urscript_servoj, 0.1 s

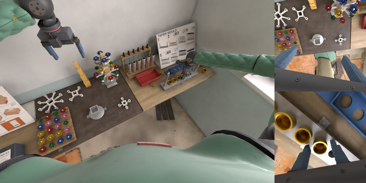R joints 62 60 -94 91 74 -62 -39, 723 -473 47, 0 1 -100, 96 -27 0, 49. L joints 74 60 -68 130 -91 101 -111, 588 251 464, 0 0 -100, 0 -100 0, 110. Torso joints 946. Base. Camera 132 -9 840, 52 -6 -85, -12 -99 0
servoj([1.0793, 1.0505, -1.6353, 1.5811, 1.2990, -1.0822, -0.6882]) # right
rq_move(141) # right
servoj([1.2955, 1.0476, -1.1806, 2.2725, -1.5841, 1.7694, -1.9448]) # left
rq_move(0) # left
set_torso([0.946])
set_base([0.000, 0.000, 0.0000])

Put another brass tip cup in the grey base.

servoj([1.0874, 1.0619, -1.6298, 1.5992, 1.3008, -1.0960, -0.6850]) # right
set_base([0.000, 0.000, -0.0004])
